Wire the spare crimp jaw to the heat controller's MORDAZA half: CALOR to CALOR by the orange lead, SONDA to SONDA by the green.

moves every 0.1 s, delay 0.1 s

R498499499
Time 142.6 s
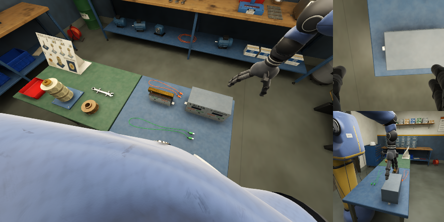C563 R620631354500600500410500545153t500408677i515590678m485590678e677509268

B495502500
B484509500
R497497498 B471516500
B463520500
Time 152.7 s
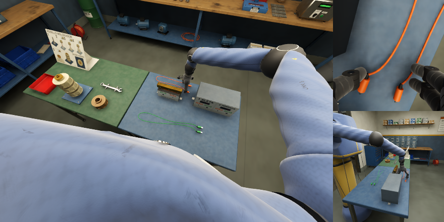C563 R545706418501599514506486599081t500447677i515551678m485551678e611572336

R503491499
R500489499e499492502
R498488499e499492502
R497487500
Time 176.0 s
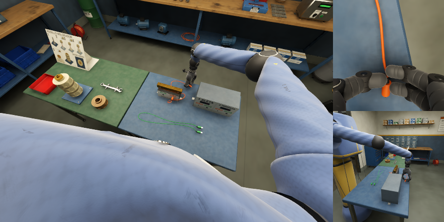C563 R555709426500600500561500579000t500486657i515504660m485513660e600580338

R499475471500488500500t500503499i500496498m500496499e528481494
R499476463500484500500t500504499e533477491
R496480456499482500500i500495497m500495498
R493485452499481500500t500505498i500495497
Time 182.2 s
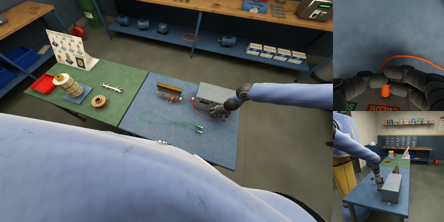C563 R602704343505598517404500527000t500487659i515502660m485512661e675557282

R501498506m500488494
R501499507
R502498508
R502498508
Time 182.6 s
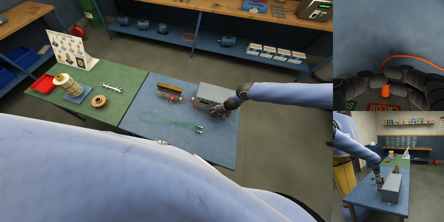C563 R602704345505598517404500527000t500487659i515501660m485512661e675557282

R501498507
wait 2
R500498503
R499498501
R499499499
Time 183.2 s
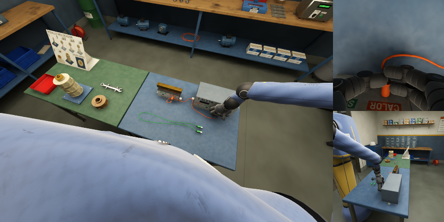C563 R603704346505598517404500527000t500487659i515501660m485512661e675557283

R498499498
hold
Rt500510493i500493495m500489494
Rt500511493i500492495
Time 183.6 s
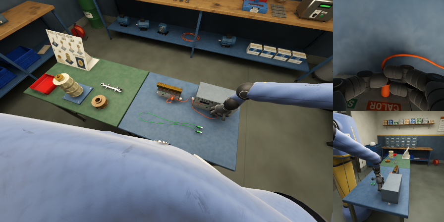C563 R603704345505598517404500527000t500487659i515501660m485512661e675557282

Rt500512492i500492494m500488493
Rt500511493i500493495m500489494
Rt500501502i500506505m500500503
Rt500473516i500531514m500527515
Rt500460517i500556517m500542515
Rt500453512i500544511m500546511
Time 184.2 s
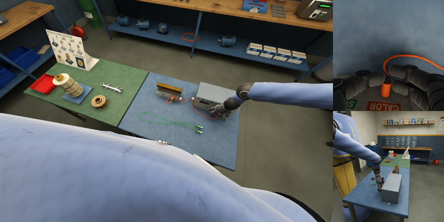C563 R602704344505598517404500527025t500474669i515518670m485525671e675557282

Ri500533504
Rt500485501i500516501m500514501
hold
Ri500504500
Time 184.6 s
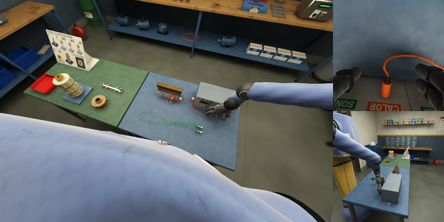C563 R602704345505598517404500527103t500436677i515560678m485562678e675557282

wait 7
R499498499
R499495499
R499492500
R498488500
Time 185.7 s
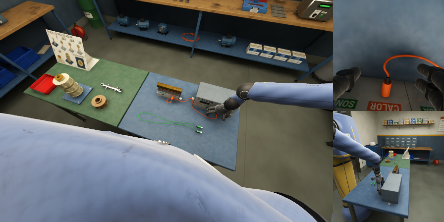C563 R603703344505598517404500527105t500436677i515563678m485563678e675557281

R498485500
R499482500e502487498
R498480497
R493480490
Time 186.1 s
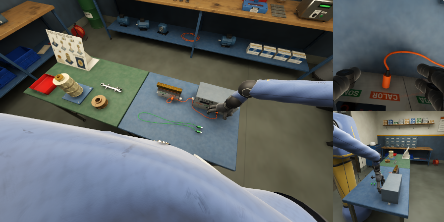C563 R603698345505598518404500527105t500436677i515563678m485563678e676553281

R487483480499502500500
R480485471498508501500e501495500
R476486466497514502500e497495504
R475488467496518502500
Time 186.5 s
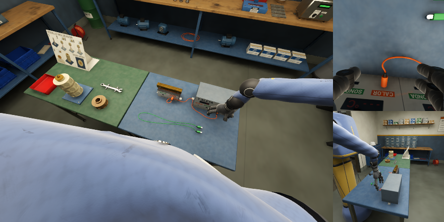C563 R598690337505599516405499532105t500436677i515563678m485563678e676549280

R476490471496519502500
R478494472495519502500
R479494473495519503500
R479496472495519503500e496504506
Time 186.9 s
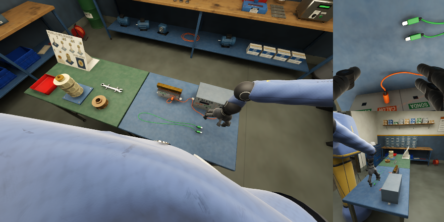C563 R589688324505599510417498556105t500436677i515563678m485563678e674550284

R478499471496519503500e495506508
R476504470496519502500e496512508
R476508470496517502500e495517506
R479513474496513502500e496518504
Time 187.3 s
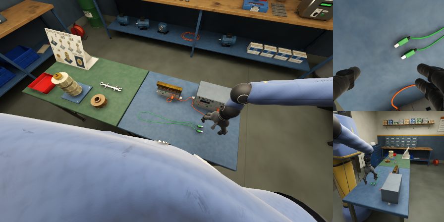C563 R580684311502600503437499577105t500436677i515563678m485563678e672550288

R483518477497508502500
R488515483499504501500
R492512489
R495507495
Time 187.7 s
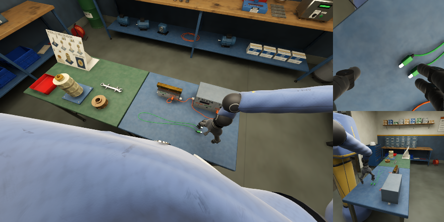C563 R573693301500600499448501585105t500436677i515563678m485563678e669561290

hold
hold
hold
R500503499500499500500
